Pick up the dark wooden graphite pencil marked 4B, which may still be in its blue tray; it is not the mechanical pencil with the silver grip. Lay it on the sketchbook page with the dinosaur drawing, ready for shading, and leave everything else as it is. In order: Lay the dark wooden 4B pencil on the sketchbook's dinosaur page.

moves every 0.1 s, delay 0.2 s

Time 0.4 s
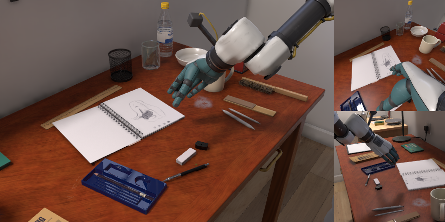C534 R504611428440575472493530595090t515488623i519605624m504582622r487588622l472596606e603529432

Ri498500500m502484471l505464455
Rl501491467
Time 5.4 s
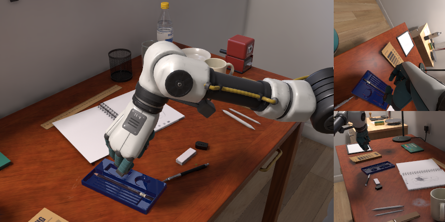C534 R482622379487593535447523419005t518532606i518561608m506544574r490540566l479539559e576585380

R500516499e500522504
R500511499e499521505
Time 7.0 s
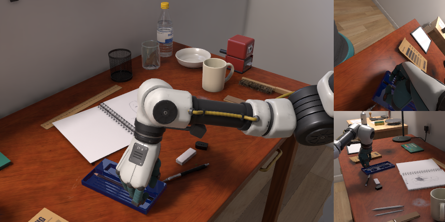C534 R490646380511597522453524415005t518532606i518561608m506544574r490540566l479539559e572596385

R501503501
R502502502
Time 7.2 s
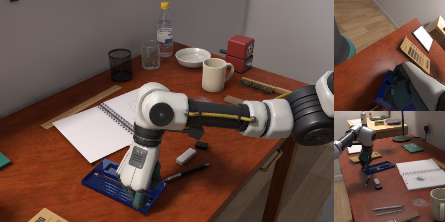C534 R490648380512597521453524415005t518532606i518561608m506544574r490540566l479539559e572596385

R502501502
R502501502
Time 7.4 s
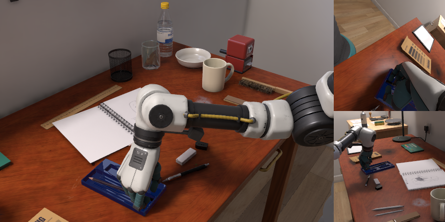C534 R490648380512597521453524415005t518532606i518561608m506544574r490540566l479539559e572596385

R502500501
R502496499i499500500
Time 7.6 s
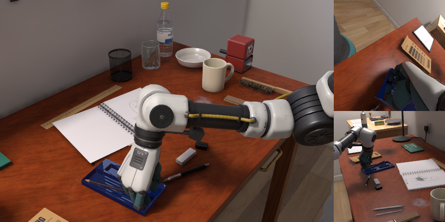C534 R490648381512597521453524415005t518533606i518562608m506544574r490540566l479539559e572596385

R501492499
R499487499498497501500t501504499i501495498m500500499r500500499l500500499
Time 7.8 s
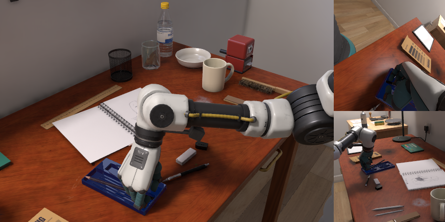C534 R490648381511597521453524415005t518533606i518562608m506544574r490540566l479539559e572596386

R497484500495493502500t500505498m500500497r500500497l500500498
R492485501494490503500t500503499i500497499m500500501r499500500l501500500
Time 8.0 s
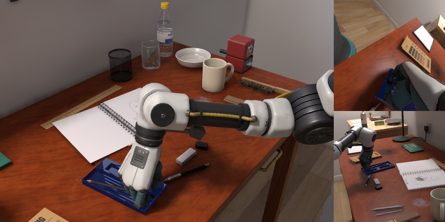C534 R490647381512597521453524415005t518532606i518562608m506544574r490540566l479539559e572595386

R487489502493490503500t501506497i501494497m500500499r500500499l500500499
R484495502493490503500t500498502i500502502m500500502r500500502l500500502
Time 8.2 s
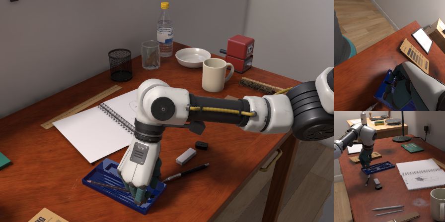C534 R490645381510598519456521413000t518535605i519558607m506543573r490540565l479539558e572594388

R486499501494492502500i499503502
R492500500497495502500
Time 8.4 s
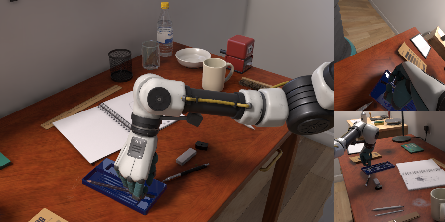C534 R487642381506599515462516409000t518538604i519556606m506543573r490540565l479539558e569593390

hold
R501498499i500501500
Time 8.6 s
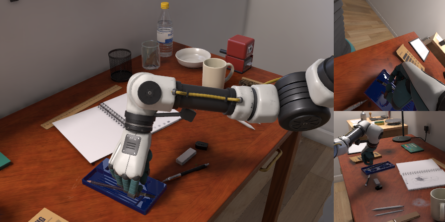C534 R484643382504599511468512406000t518536606i519558607m506543574r490540566l479539560e565591391

R501498499500500500500
hold
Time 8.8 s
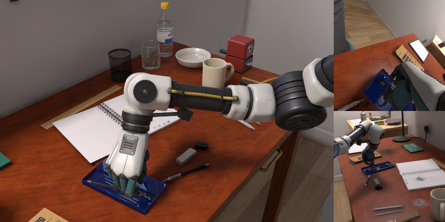C534 R483643382503599510469511405001t518535607i518559608m506543574r490540566l479539560e565591391

R500502499500499500500
R499509498500497500500
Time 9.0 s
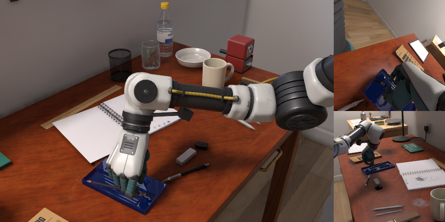C534 R483643382503599510469511405002t518534607i518559608m506543574r490540566l479539560e565591391

R499513498
R500512498
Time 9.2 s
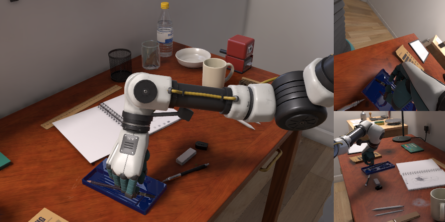C534 R483643382503599510470510405002t518534607i518560608m506543574r490540566l479539560e564591390

R501508499
R501507500
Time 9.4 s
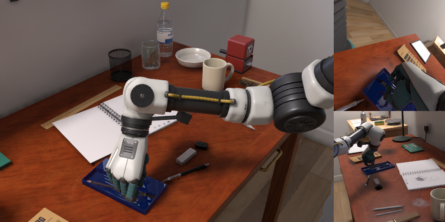C534 R483646381503599510472510405002t518534607i518560608m506543574r490540566l479539560e563591389

R501506500
Rt500505499i500497501
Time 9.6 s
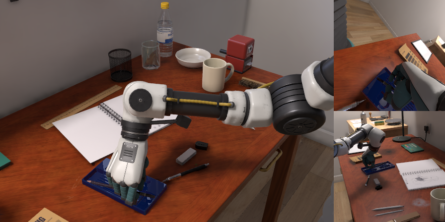C534 R483648381503599510472510405002t518534607i518559607m506543574r490540566l479539560e563591388

R502505501501500499500t500505500
Ri500497502
